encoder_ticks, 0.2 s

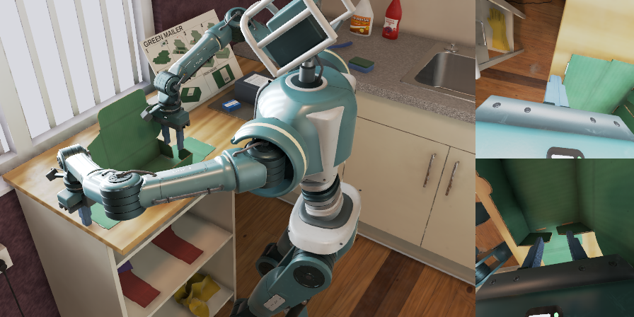R joints 109 17 -117 94 -72 69 -8, 450 -40 972, 0 1 -100, 98 -21 0, 45. L joints 91 47 -105 80 -89 77 -160, 532 310 912, 1 3 -100, -21 -98 -3, 0. Torso joints 416. Base. Camera -248 1047 1832, 33 -74 -59, -92 -40 -1
3289,2236,722,3119,1234,2828,1956,45,3080,2584,858,2956,1040,2921,230,0,416,0,0,2048

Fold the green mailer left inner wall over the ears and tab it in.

3268,2230,711,3104,1230,2821,1947,47,3073,2576,857,2943,1040,2916,226,0,415,0,0,2048
